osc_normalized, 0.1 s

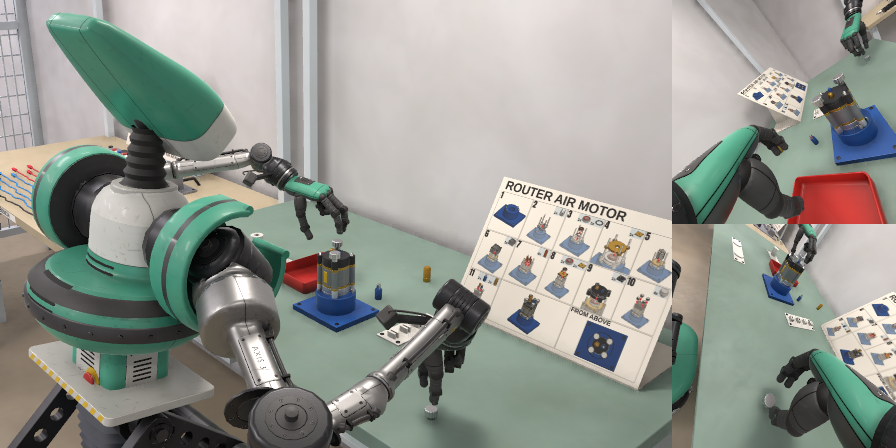R 326 -376 56, -1 0 -100, 66 75 -1, 34, tips 15 22 124, 24 71 126, 7 71 125, -10 40 66, -21 39 60. L 567 144 121, 15 -31 -94, -37 86 -34, 68, tips 15 -5 125, 24 -88 125, 6 -88 125, -10 -40 66, -22 -39 60. Base. Camera -512 -1039 722, 64 68 -34, 73 -68 1

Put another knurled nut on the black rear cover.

[-0.001, -0.003, -0.020, 0.000, 0.000, 0.000, 0.29, 0.000, 0.000, 0.000, 0.000, 0.000, 0.000, 0.000, 0.000, 0.000, 0.000, 0.000, 0.000, 0.000, 0.000, 0.000, 0.000, 0.000, 0.000, 0.000, 0.000, 0.000, -0.42, 0.000, 0.000, 0.000, 0.000, 0.000, 0.000, 0.000, 0.000, 0.000, 0.000, 0.000, 0.000, 0.000, 0.000, 0.000, 0.000, 0.000, 0.000]
